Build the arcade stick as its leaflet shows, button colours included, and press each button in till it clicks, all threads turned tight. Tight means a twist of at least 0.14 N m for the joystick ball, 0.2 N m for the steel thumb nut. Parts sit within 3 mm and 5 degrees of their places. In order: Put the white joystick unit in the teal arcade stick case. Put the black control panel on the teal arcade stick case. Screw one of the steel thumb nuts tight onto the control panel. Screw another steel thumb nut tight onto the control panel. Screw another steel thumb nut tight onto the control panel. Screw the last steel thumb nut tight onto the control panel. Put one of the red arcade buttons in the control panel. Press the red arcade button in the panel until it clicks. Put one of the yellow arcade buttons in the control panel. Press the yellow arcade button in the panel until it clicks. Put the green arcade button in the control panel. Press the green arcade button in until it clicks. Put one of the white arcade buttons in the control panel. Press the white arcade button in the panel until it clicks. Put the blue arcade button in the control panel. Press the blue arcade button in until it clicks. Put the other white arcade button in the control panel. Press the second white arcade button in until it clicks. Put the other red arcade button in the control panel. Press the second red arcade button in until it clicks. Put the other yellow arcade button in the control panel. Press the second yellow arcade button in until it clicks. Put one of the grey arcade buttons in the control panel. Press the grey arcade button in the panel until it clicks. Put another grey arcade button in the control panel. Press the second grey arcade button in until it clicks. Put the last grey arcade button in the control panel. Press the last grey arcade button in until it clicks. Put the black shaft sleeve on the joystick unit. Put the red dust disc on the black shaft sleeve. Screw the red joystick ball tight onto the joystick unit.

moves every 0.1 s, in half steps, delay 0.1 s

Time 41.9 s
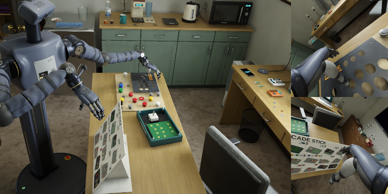C534 R445694503500600500592500462096t515488623i521606624m504606625r487607622l472604602e367669457 L524769723498600500401498487096t515512623i521394624m504393625r487393622l472396602e435711679

hold
hold
hold
hold
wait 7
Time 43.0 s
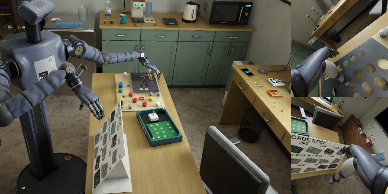C534 R445694503500600500592500462096t515488623i521606624m504606625r487607622l472604602e367669457 L524769723498600500401498487096t515512623i521394624m504393625r487393622l472396602e435711679

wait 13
L498516500
L498532500
L498538500
L500530500
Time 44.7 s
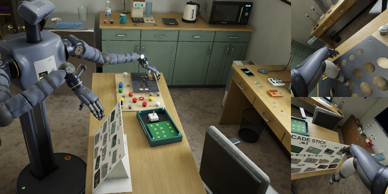C534 R445694503500600500592500462096t515488623i521606624m504606625r487607622l472604602e367669457 L523773723498600500401498487096t515512623i521394624m504393625r487393622l472396602e436711678

L500516500
L500504500500500500500
hold
hold
hold
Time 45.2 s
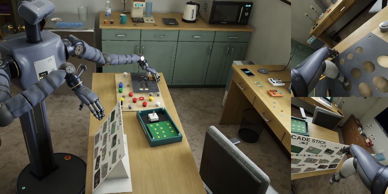C534 R445694503500600500592500462096t515488623i521606624m504606625r487607622l472604602e367669457 L523776723498600500401498487096t515512623i521394624m504393625r487393622l472396602e437711677

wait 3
Lt500493502i500506502m500504501r500503500l500502501
Lt500492502i500510502m500506501r500505500l500503502
Li500509501m500506500
Lt500501500m500504500r500504500
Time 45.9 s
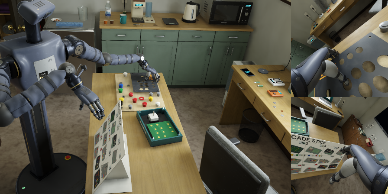C534 R445694503500600500592500462096t515488623i521606624m504606625r487607622l472604602e367669457 L523776723498600500401498487093t515508624i521401626m504398626r487397622l472398603e437711677

Li500498500m500504500r500504500l500503502
Lt500501500m500505500r500504500l500503502
Lr500504500l500503502
Lm500505500r500504500l500503502
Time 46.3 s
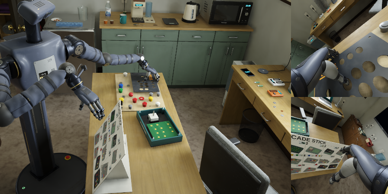C534 R445694503500600500592500462096t515488623i521606624m504606625r487607622l472604602e367669457 L524776723498600500401498487092t515508624i521400626m504403625r487402622l472401605e437711677

Li500499500m500505500r500504500l500504502
Lm500505500r500504500
Lm500501500r500499500l500505502
Lt500483503i500507502m500503500r500501500l500501500
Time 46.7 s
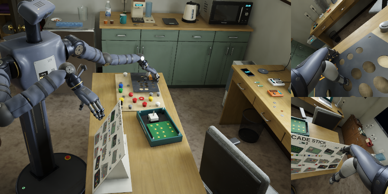C534 R445694503500600500592500462096t515488623i521606624m504606625r487607622l472604602e367669457 L524776723498600500401498487090t515508624i521399626m504407625r487405622l472405607e437711677

Lt501465502i499517502m500507500r500503500
Lt502451498i499524502m500512499r500505500
Lt502455497m500513499r501507500l500499500
Li500522501m500514499r501508501l500500501
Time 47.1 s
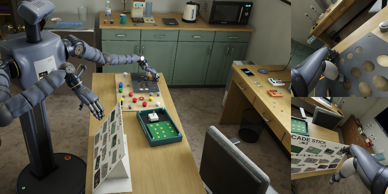C534 R445694503500600500592500462096t515488623i521606624m504606625r487607622l472604602e367669457 L523776723498600500401498487081t515502625i521404626m504407625r487404622l472406607e437711677

hold
Lr500508501
hold
L500498500
L500478498
L500452492
